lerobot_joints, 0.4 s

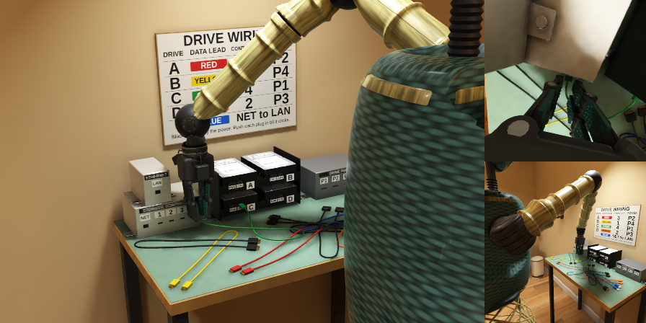R joints 123 0 37 92 -41 -47 59, 736 91 59, -5 1 -100, -10 -100 -1, 19. Torso joints 596. Base. Camera -493 692 619, 82 -49 -30, -52 -85 -3
{"j1.pos": 123.0, "j2.pos": 0.2, "j3.pos": 37.0, "j4.pos": 92.3, "j5.pos": -40.8, "j6.pos": -47.4, "j7.pos": 59.3, "grip.pos": 17, "t1.pos": 596.4, "forward.pos": 0.0, "left.pos": 0.0, "turn_left.pos": 0.0}

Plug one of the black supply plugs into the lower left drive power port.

{"j1.pos": 126.8, "j2.pos": 6.8, "j3.pos": 37.3, "j4.pos": 102.5, "j5.pos": -46.7, "j6.pos": -46.2, "j7.pos": 50.5, "grip.pos": 33, "t1.pos": 595.0, "forward.pos": 0.1, "left.pos": 0.0, "turn_left.pos": 0.0}
